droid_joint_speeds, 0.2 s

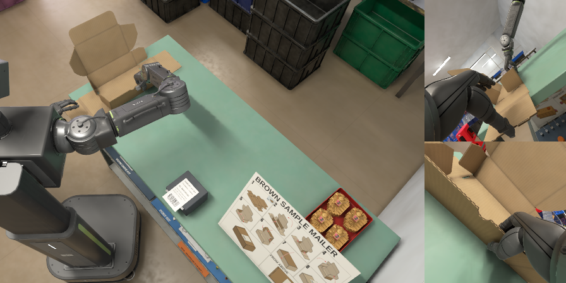R joints 87 64 -117 93 99 -28 -21, 513 -308 826, -4 -5 -100, 75 66 -6, 0, tips 13 32 103, 17 41 102, 5 42 103, -10 40 100, -23 43 92. L joints 72 34 -132 129 -49 -62 114, 352 -22 858, 43 -49 -76, -51 56 -66, 81, tips 12 10 103, 18 -88 105, 3 -89 105, -11 -90 102, -23 -85 87. Torso joints 714. Base. Camera -457 -537 2084, 48 -5 -88, -4 -100 4

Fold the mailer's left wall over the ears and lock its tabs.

[0.00, 0.00, 0.00, 0.00, 0.01, 0.00, -0.01, 1.00, 0.000, 0.000, 0.000, 0.000, 0.000, 0.000, 0.000, 0.000, 0.000, 0.000, 0.000, 0.000, 0.000, 0.000, 0.000, -0.61, -0.04, 0.66, -0.63, -0.39, 0.59, 0.09, 0.00, 0.000, 0.000, 0.000, 0.000, 0.000, 0.000, 0.000, 0.000, 0.000, 0.000, 0.000, 0.000, 0.000, 0.000, 0.000, -0.001, 0.000, 0.000, 0.00]
